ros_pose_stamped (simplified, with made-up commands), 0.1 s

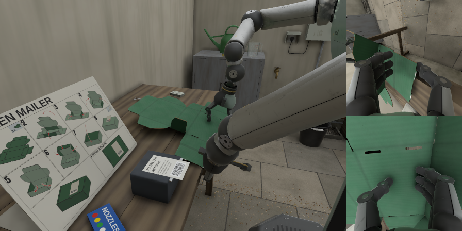R 495 -44 22, 24 0 -97, -97 2 -24, 50, tips 0 -35 145, 23 33 147, 0 33 147, -23 32 146. L 461 247 9, 17 -67 -72, 18 74 -65, 49, tips 0 34 145, 23 -33 147, 0 -32 146, -23 -33 146. Base. Camera 384 833 460, 31 -85 -43, -94 -34 -1
right_pose: {position: {x: 0.4953, y: -0.0440, z: 0.0217}, orientation: {x: -0.694, y: 0.710, z: -0.083, w: 0.088}}
right_gripper: {position: 0.0501}
right_thumb: {thumb_x: 0.0000, thumb_y: -0.0347, thumb_z: 0.1451}
right_index: {index_x: 0.0230, index_y: 0.0334, index_z: 0.1465}
right_middle: {middle_x: 0.0000, middle_y: 0.0331, middle_z: 0.1465}
right_ring: {ring_x: -0.0230, ring_y: 0.0324, ring_z: 0.1465}
left_pose: {position: {x: 0.4607, y: 0.2472, z: 0.0086}, orientation: {x: 0.053, y: 0.927, z: -0.355, w: 0.113}}
left_gripper: {position: 0.0489}
left_thumb: {thumb_x: 0.0000, thumb_y: 0.0343, thumb_z: 0.1450}
left_index: {index_x: 0.0230, index_y: -0.0331, index_z: 0.1465}
left_middle: {middle_x: 0.0000, middle_y: -0.0323, middle_z: 0.1461}
left_ring: {ring_x: -0.0230, ring_y: -0.0328, ring_z: 0.1465}
base: {forward: 0.0000, left: 0.0000, turn_left: 0.000}

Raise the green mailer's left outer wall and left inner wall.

right_pose: {position: {x: 0.4963, y: -0.0441, z: 0.0132}, orientation: {x: -0.694, y: 0.710, z: -0.083, w: 0.090}}
right_gripper: {position: 0.0521}
right_thumb: {thumb_x: 0.0000, thumb_y: -0.0342, thumb_z: 0.1456}
right_index: {index_x: 0.0230, index_y: 0.0367, index_z: 0.1478}
right_middle: {middle_x: 0.0000, middle_y: 0.0352, middle_z: 0.1475}
right_ring: {ring_x: -0.0230, ring_y: 0.0311, ring_z: 0.1465}
left_pose: {position: {x: 0.4612, y: 0.2303, z: 0.0330}, orientation: {x: 0.054, y: 0.926, z: -0.354, w: 0.117}}
left_gripper: {position: 0.0490}
left_middle: {middle_x: 0.0000, middle_y: -0.0325, middle_z: 0.1461}
left_ring: {ring_x: -0.0230, ring_y: -0.0331, ring_z: 0.1465}
base: {forward: 0.0001, left: 0.0000, turn_left: 0.000}
